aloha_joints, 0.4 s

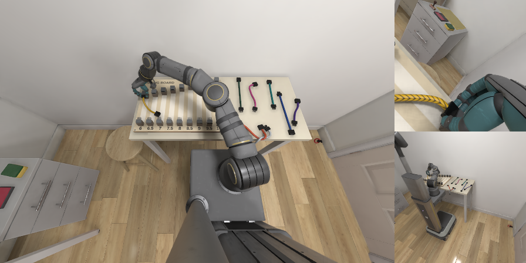R joints -13 77 75 48 -47 58 -40, 468 448 851, -1 0 -100, -4 100 0, 20, tips 19 22 104, 17 55 105, 3 55 105. Torso joints 466. Base. Head 0 66. Camera -3 160 1415, 41 0 -91, 0 -100 0
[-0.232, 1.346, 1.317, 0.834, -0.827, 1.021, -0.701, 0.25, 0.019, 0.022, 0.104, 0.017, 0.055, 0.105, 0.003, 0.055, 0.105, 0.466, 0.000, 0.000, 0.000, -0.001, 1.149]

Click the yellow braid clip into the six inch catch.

[-0.221, 1.338, 1.310, 0.857, -0.834, 1.001, -0.683, 0.06, 0.016, 0.048, 0.094, 0.016, 0.037, 0.099, 0.004, 0.046, 0.102, 0.466, 0.000, 0.000, -0.001, -0.001, 1.148]
